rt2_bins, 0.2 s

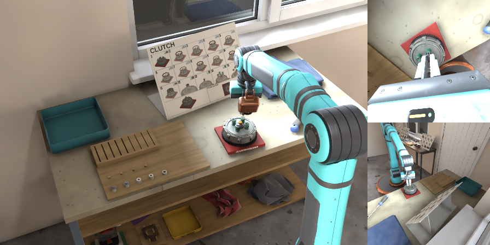R 597 -299 122, 0 1 -100, -67 -74 -1, 9. Camera -161 671 1103, 57 -50 -65, -68 -73 -2

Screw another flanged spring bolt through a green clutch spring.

0 128 128 126 128 128 129 255
